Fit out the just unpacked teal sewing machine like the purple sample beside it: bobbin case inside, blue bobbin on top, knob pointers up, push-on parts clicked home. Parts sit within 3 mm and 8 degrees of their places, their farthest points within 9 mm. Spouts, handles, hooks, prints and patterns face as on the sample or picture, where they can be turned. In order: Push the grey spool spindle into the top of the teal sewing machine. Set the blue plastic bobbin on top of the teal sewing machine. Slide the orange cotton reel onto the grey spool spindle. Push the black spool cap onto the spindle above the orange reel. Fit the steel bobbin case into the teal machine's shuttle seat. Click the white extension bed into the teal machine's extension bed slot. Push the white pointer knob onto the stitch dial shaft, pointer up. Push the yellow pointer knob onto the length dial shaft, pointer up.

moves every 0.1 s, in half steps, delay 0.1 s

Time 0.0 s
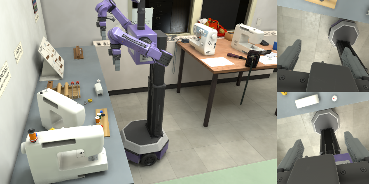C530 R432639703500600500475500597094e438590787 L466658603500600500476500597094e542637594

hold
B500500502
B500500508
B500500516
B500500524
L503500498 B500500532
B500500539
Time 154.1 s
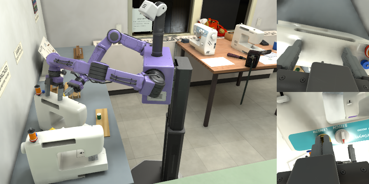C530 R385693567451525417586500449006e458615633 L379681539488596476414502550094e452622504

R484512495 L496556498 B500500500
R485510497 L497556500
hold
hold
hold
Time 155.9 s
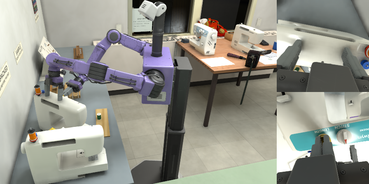C530 R383693566451526417586500449006e458615634 L379681539488596476413502550094e452622504

R482508486
R479508483
R477508480
R474508477
R474508472
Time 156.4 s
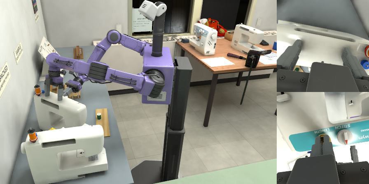C530 R382693566451525417586500449006e457616633 L379681539488596475413502550094e451622504

R471508469
R469508463 L497554500
R484512495 L497554500497504482500 B500500500
R486510495 L498556501
hold
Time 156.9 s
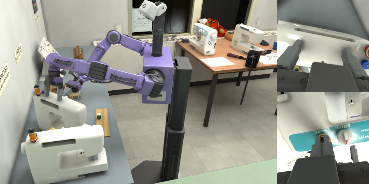C530 R382693565451525417586500449006e457617633 L378681539488596475413502549094e451622504

hold
hold
hold
R489508496500500497510 L500536503
R490508497500500497509 L498518504
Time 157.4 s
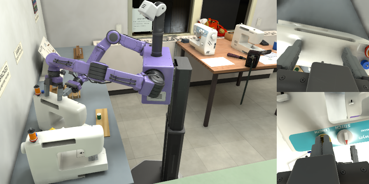C530 R382693565451525417586500449006e457617634 L378681539488596476413502549094e451622505

R499508508 L498504504
R508508527502500499540 L498490504
R523508553503502498540e511474527 L507472502
R536502576503502498540e515466539 L520454502
R545498581502502499515e516468543 L542436498
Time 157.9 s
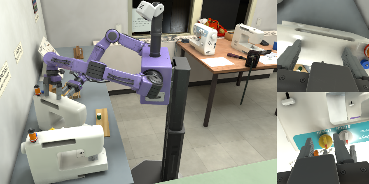C530 R383695570451526417586499449055e458615636 L378679539494596474414508551094e452621507

R546496573500500500500e514476545 L559434492
R538498552498498501500e510484535 L561442488
R526502533 L556456487
R512504519 L543470490
R506504511 L531482494
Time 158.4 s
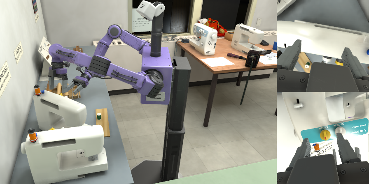C530 R391694582451526417586499449060e461610644 L389667538494596473415509551094e456612501

hold
hold
hold
hold
L500500500
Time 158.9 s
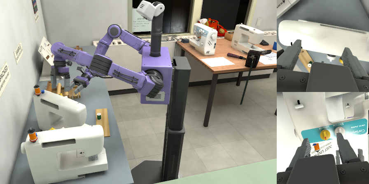C530 R391694583451526417586499449060e461609645 L392665537494596473415509551094e458610497

L500500500
hold
hold
hold
hold
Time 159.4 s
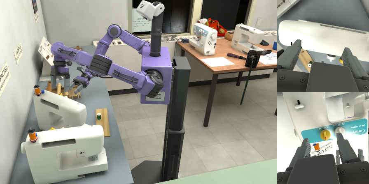C530 R391694583451526417586499449060e461609645 L392665537495596473414509551094e458610498

hold
hold
hold
hold
hold
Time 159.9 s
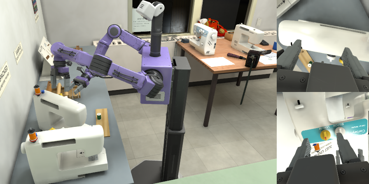C530 R391694583451526417586499449060e461609645 L392665537495596473415509551094e458610498

done
